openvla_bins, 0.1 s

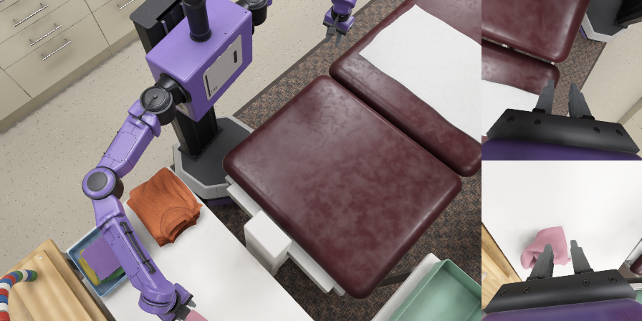R -162 443 1066, 22 51 83, 60 -74 30, 35. L 351 -456 1362, 4 40 92, -80 -54 27, 30. Base. Camera 2024, -4 -40 -92

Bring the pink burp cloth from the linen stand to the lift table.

128 129 130 126 121 115 94 128 128 128 128 128 128 81 128 128 128
